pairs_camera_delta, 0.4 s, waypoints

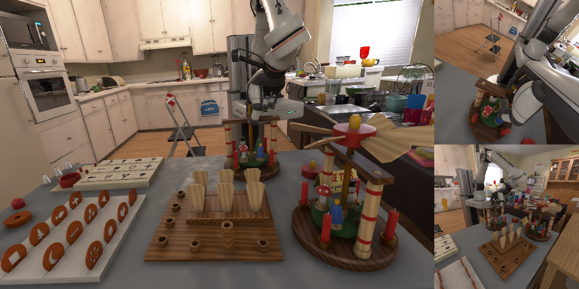R 111 -75 733, -13 90 41, 2 -41 91, 14, tips 25 41 155, 25 89 157, 9 64 91, -14 61 81, -31 59 73. Base. Camera 371, -8 -93 -35

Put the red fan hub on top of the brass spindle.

position x=+3 y=-22 z=-10 grip=+8 thumb thumb_x=-1 thumb_y=-5 thumb_z=+0 index index_x=-1 index_y=+8 index_z=+0 middle middle_x=+0 middle_y=-2 middle_z=+10 ring ring_x=+0 ring_y=-4 ring_z=+6 little little_x=+1 little_y=-3 little_z=+6
